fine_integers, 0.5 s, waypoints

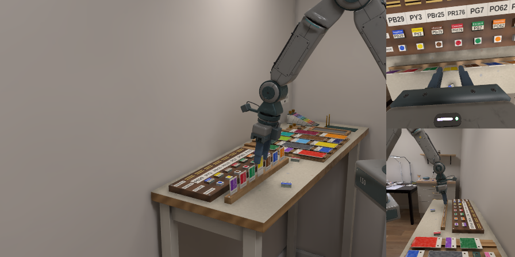R 439 -218 59, 13 -11 -99, -64 -76 0, 39. Base. Camera 756 1027 491, -8 -96 -25, -100 9 -2
43934,-21774,5858,28872,-10542,2500,3943,0,0,0

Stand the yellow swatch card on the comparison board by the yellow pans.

51837,-24106,8331,28830,-10518,2627,3548,0,0,1
